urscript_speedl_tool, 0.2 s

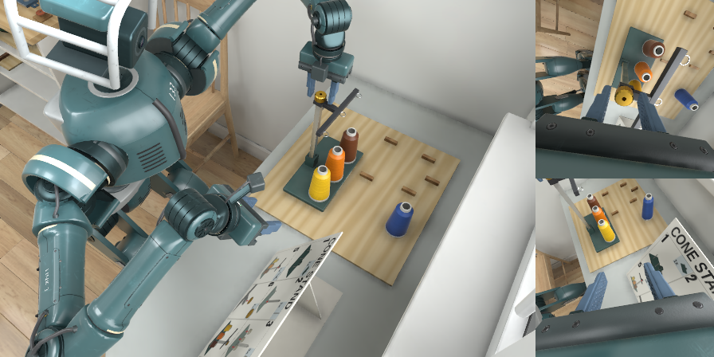R -15 705 424, 49 75 45, 66 1 -75, 60. L 122 716 761, -1 100 1, 88 1 -47, 43. Base. Camera 1770, -1 81 58, 100 1 0

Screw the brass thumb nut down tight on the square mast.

speedl(in_tool([0.000, 0.000, 0.000, 0.00, 0.00, 0.00]), a=5) # right
rq_move(117) # right
speedl(in_tool([0.000, 0.000, 0.000, 0.00, -0.01, -1.06]), a=5) # left
rq_move(156) # left
set_base([0.000, 0.000, 0.00])
